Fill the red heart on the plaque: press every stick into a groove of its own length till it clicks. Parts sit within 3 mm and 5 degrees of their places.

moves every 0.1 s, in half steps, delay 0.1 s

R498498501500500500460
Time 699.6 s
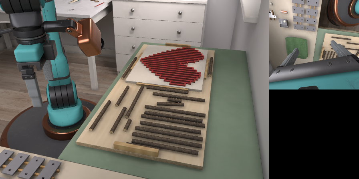C532 R443582390500600500493500600110

R501502504500498500460
R507508511500492500460
R520522523500484500460
R535538536500472500462
R552556549500460500500
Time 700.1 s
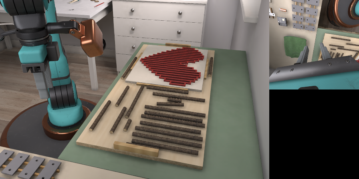C532 R446585392500600500487500599022

R567572564500448500500
R576584573501442498500
R583590579501438498500
R585592580501436498500
R585592580501434498500
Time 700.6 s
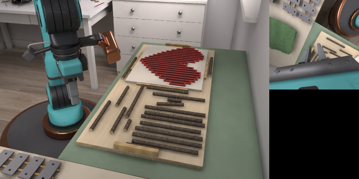C532 R460600405499600500452500588022

R585592580501434498500
R585594580501434498500
R587596580501434498500
R586598582501434498500
R581598578501438498500
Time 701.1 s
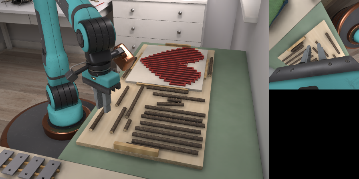C532 R477619420500600500419500558022

R574596572501442498500
R561588560500452500500
R547574545500462500500
R530554532500476500500
R518534518501486498500
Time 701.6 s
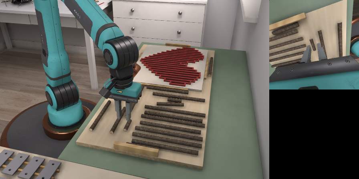C532 R489635430499600500405500532022

R505520510
R501510502
R499504502
hold
hold
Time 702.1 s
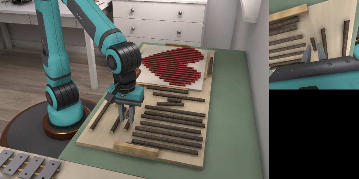C532 R490639432500600500404500528022

hold
hold
hold
R498496501
R497494503
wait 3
R498500501
R500508500
R500518500
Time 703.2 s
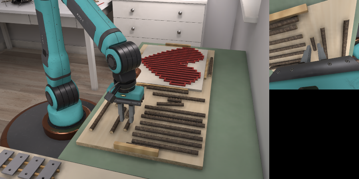C532 R490638432500600500404500528022

R500524500
R500528500
R500522500
R499516502
R499508502
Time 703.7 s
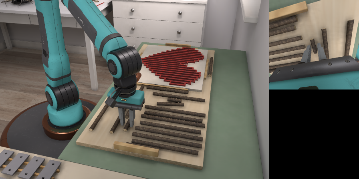C532 R490643432500600500404500528022

hold
hold
R498498501500500500478
R498498501
hold
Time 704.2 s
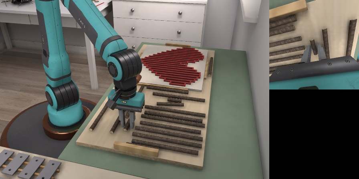C532 R490644432500600500404500528013

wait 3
R498488501
R499478502498502499500
R504460507498506499500
R511448518500512500500
R527442537500524500500
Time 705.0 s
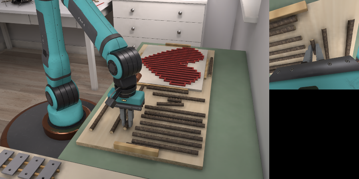C532 R491642432500600500404500529012

R542444556500538500500
R558456578500552500500
R571470596501564498500
R579484607501570498500
R583492612501574498500
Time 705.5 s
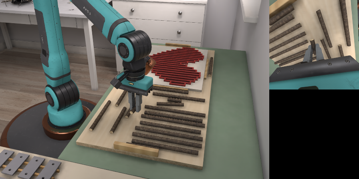C532 R500633444499600499417500556012

R585496613501576498500
R585498613501576498500
R585498615501578498500
R585500615501578498500
R585500615501578498500
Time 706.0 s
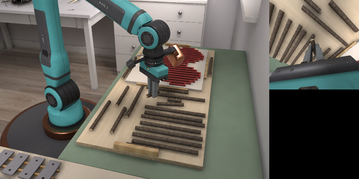C532 R517632465499600499454500589012

R585500615501576498500
R585498613501576498500
R584498611501574498500
R575500599501568498500
R564504586501558498500
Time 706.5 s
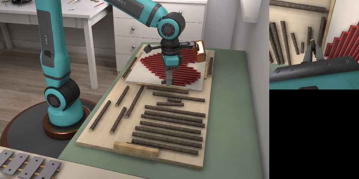C532 R533632486499600499503501600012

R546510564501542498500
R531514543501528498500
R515518525501516498500
R507520512
R503518505
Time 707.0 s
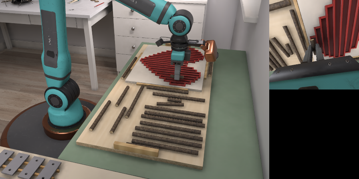C532 R541635497500600499528501596012

R499514502
hold
R498504501
hold
hold
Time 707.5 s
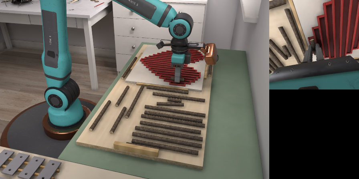C532 R542637497500600500528500596012

hold
hold
R500506500
R502512499
R502516499
R501514498
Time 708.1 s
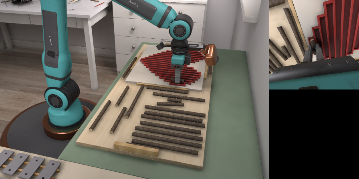C532 R542639497500600500528500596012

hold
R498504499500500500510
R498504499500500500506
hold
hold
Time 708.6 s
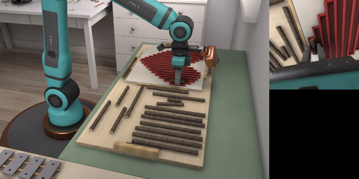C532 R542640496500600500528500596019

R498502501
R498490501
R498478501
R498472501
R498474501
hold
R499494502500500500482
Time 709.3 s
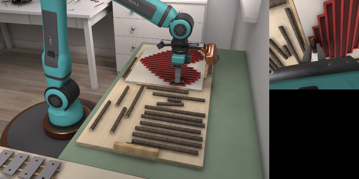C532 R542636496500600500528500596018

R499502502
R499510502
R498520499
R498528499
R498532499
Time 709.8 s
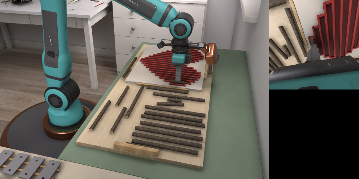C532 R542638497500600500528500596000

R498528501
R498528501
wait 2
R498520501
R498512499
R497498497
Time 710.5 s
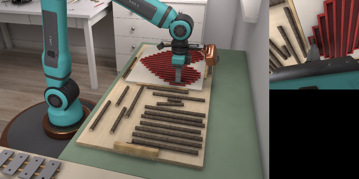C532 R542638497500600500528500596000

R496484493500498500521
R490470476500496500500
R482460455500494500500
R472462427501490498500
R463474399500486500500
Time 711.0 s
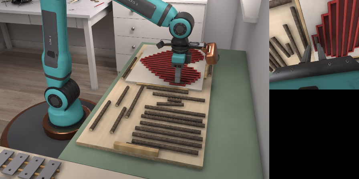C532 R540634491500600500526500597021

R457488379500482500500
R453494369498480499500
R456498376498482499500
R461502392498484499500
R472508421498488499500
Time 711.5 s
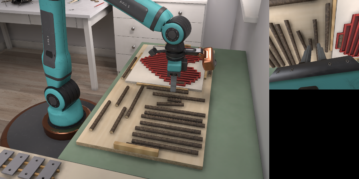C532 R532633468500600500514500599021

R481514446
R488518471
R493518488499498502500
R497518497
R498514499
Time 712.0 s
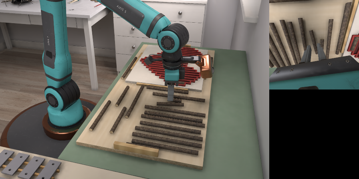C532 R530636461500600500511500599021

R498510501
R498506501
hold
hold
hold
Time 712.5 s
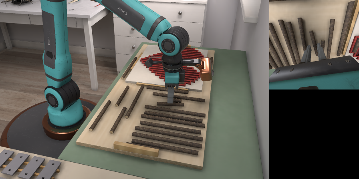C532 R530638461500600500511500599021

hold
R499506502
R499514502
R499522502
R499524502499498498500
R497520503
R498514501
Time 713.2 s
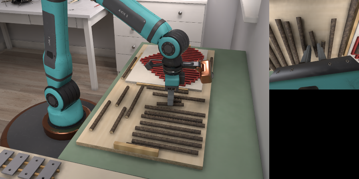C532 R530642461500600500510500599021

R498506501500500500500
hold
hold
R499498502
R499498502500500500479
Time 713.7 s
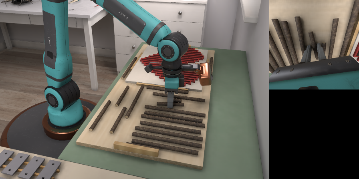C532 R530643461500600500510500600021

hold
hold
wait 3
R498488501
R498476501
R497460503
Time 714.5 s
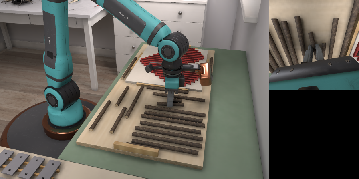C532 R530642461500600500510500600012

R498448506
R504442516498502499500
R507444531496504501500
R515458555491508502500
R521472577489510503500
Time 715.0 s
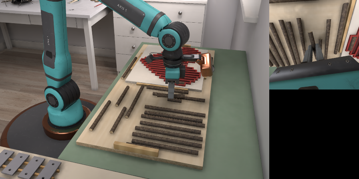C532 R531633465500600498512502599012

R527484598487512502500
R533492612485514502500
R535498621485516502500
R534502623483516501500
R532508618485516502500
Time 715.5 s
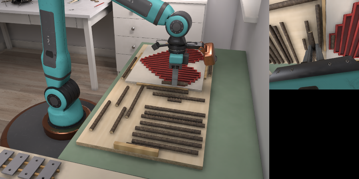C532 R537632485497599488521512597012

R529512607487514502500
R522516586489510501500
R517518561493508502500
R509518538496504501500
R504514520
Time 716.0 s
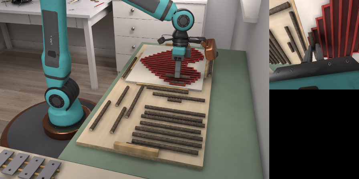C532 R542635501494598481527520594012

R500510508
hold
hold
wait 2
R498506499
R500514500
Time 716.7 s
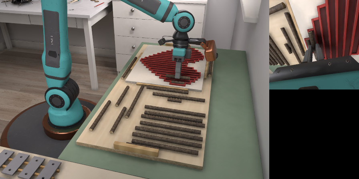C532 R542636502494598481527520594012

R500516500
R498514501
R498508501
R498502501500502500510
R498502501500500500506
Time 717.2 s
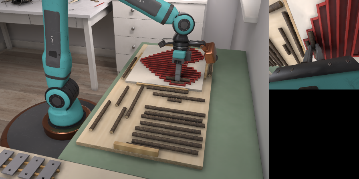C532 R542639502494598481527520594012

hold
hold
R498498499
R499488504
R498476506
R498472506
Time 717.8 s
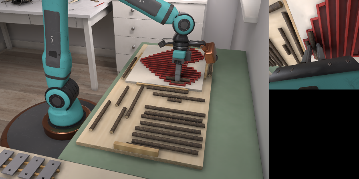C532 R543639502494598481527520594018

R499476504
hold
R499494502500500500482
R498502499
R498510499
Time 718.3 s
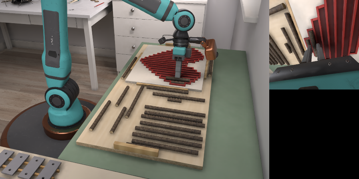C532 R543635502494598481527520594000

R497520495
R497526495
R497526495
R495526494
R495522494
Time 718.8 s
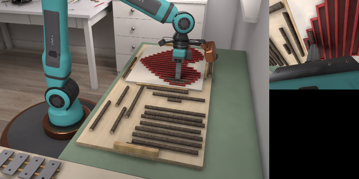C532 R543638502494598481527520594000

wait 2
R497516495
R495508494
R493494494500502500500
R491480489500506500522
R478468477501514498500
R465460464501524496500
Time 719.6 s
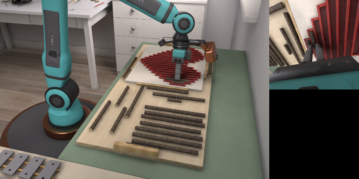C532 R542637500494598481530520593022

R443466446502540494500
R426478426502554492500
R408488410504566493500
R399494399505572491500
R395496396505576491500
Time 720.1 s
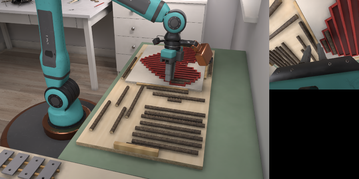C532 R530633489493599485556516581022

R392496393505578491500
R392498393505578491500
R393498391503578490500
R393498391503578490500
R393498391503578490500
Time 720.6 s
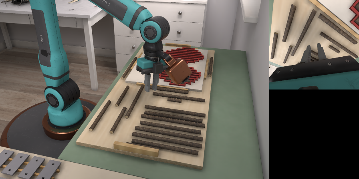C532 R508632466494600493592508538022

R393498391505580491500
R395502391504578493500
R401508397504574493500
R410514409504566495500
R428520426502552494500
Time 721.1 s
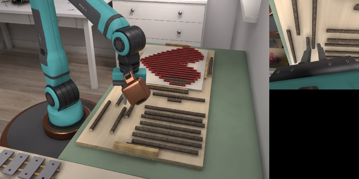C532 R489633446498600499599501489022

R447522447501538496500
R468520467501522498500
R484516483500512500500
R493510494
hold
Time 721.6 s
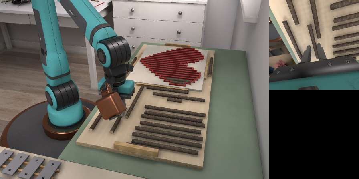C532 R482637439500600500596500472022

hold
hold
R498508501
R498516501
R498524501
R499526502
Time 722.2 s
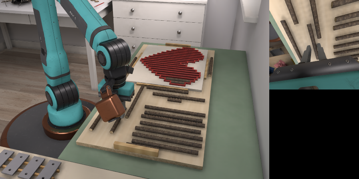C532 R482640439500600500596500472022

R499520502
R499514502
hold
R498504501
hold
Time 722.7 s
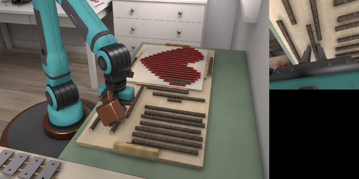C532 R482643439500600500596500472022

R498500501498500499478
hold
hold
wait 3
R499488502
R499478502
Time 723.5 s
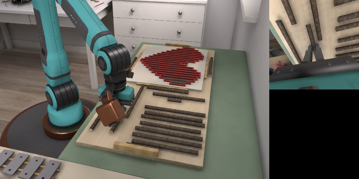C532 R482643439500600500596500472012

R505460510500496500500
R513448519500488500500
R528442538499476502500
R546444557499464504500
R564458580496450507500
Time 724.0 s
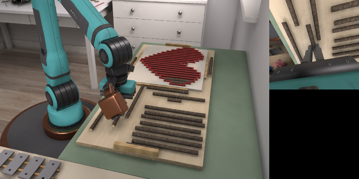C532 R485636442499600499598500479012

R580472595496438507500
R589484606496432507500
R594492612496428507500
R595496614498428508500
R597498615497426510500
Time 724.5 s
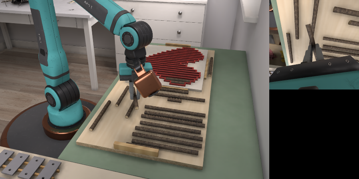C532 R501631460495600494598506519012

R597498615497426510500
R597498615495426509500
R597498615496426507500
R597498615496426507500
R597500615498426508500
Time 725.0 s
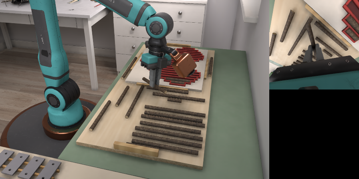C532 R519631481492599488577514563012

R598504613498428508500
R594508605498432508500
R584514596496438507500
R567518576498450506500
R548520556499464504500
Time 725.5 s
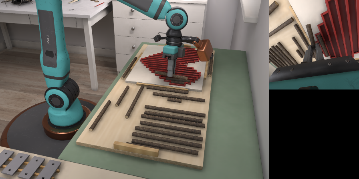C532 R537633501493598482540519590012

R530520534499478502500
R513516519
R504512507
hold
hold
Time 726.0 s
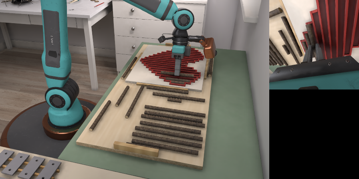C532 R542636507494598480528520594012

hold
hold
R500506500
R500512500
R500516500
R500512500
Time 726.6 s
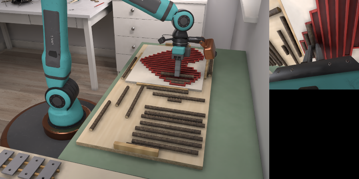C532 R543638507494598481528520594012

hold
R499502502500500500510
R498502501500500500506
R498500499
R499488502
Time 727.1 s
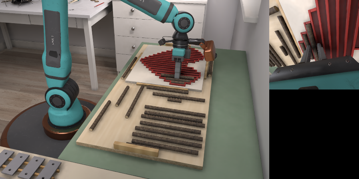C532 R543639507494598480528520594020

R501476504
R500472506
R498476506
R499486504
R499494502500500500482
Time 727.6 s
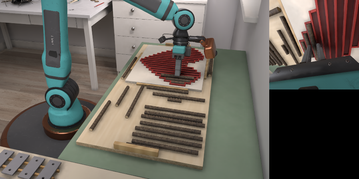C532 R543636508494598481528520594018

R498502499
R499510498
R497520495
R497526495
R495526494
